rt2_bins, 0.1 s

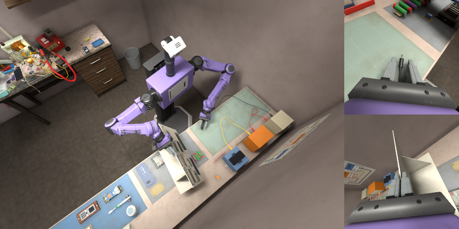R 485 -369 390, 81 9 -58, -27 -82 -50, 7. L 415 2 19, 37 -65 -66, -87 -49 -1, 30. Base. Camera 663 -489 1363, -35 26 -90, 68 73 -5

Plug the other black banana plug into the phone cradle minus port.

0 128 128 128 128 128 128 254 128 128 128 128 128 128 254 128 128 128
